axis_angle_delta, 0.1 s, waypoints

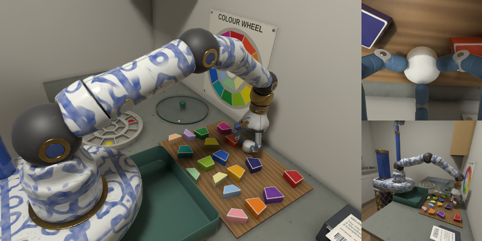R 672 34 43, 0 0 -100, 44 90 0, 39, tips 0 -28 133, 24 14 133, -23 14 132. Base. Camera 71 -413 614, 45 69 -56, 85 -53 3

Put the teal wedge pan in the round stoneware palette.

position: 0.0 -0.1 2.4; gripper: 2.5; thumb: 0.0 0.4 -0.2; index: -0.6 -0.4 -0.3; middle: 0.6 -0.3 -0.3
base: 0.0 0.0 0.0
